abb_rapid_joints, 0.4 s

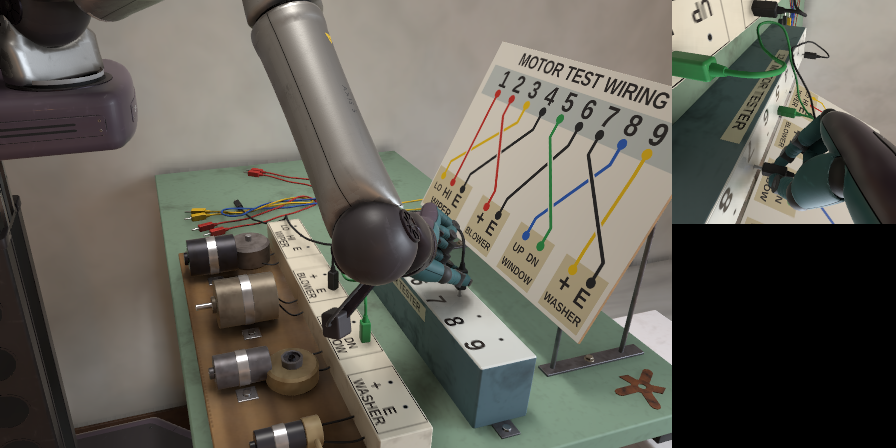R joints 48 76 -23 65 -96 -90 -29, 503 -379 118, 82 0 -57, 2 100 3, 0, tips 16 38 124, 16 59 127, 7 45 63, -11 43 56, -22 42 51. Torso joints 799. Base. Camera 148 -930 489, 30 85 -43, 94 -33 0
MoveAbsJ [47.9,76.5,-22.8,65.2,-96.1,-90.3,-28.7], vmax, fine, tool0;
g_MoveTo 0.0;
Set_thumb [15.8,37.6,124.3];
Set_index [16.5,58.8,126.5];
Set_middle [6.7,44.8,63.4];
Set_ring [-10.5,42.9,56.1];
Set_little [-21.8,41.9,51.0];
Set_torso [799.1];
Set_base [0.0,0.0,0.0];

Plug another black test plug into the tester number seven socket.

MoveAbsJ [48.2,76.8,-22.9,64.8,-96.2,-90.4,-28.6], vmax, fine, tool0;
Set_thumb [18.1,52.9,118.2];
Set_index [19.0,41.5,120.3];
Set_middle [6.5,45.0,63.2];
Set_ring [-10.7,43.0,55.9];
Set_little [-21.2,41.9,51.2];
Set_base [-0.1,-0.1,0.0];
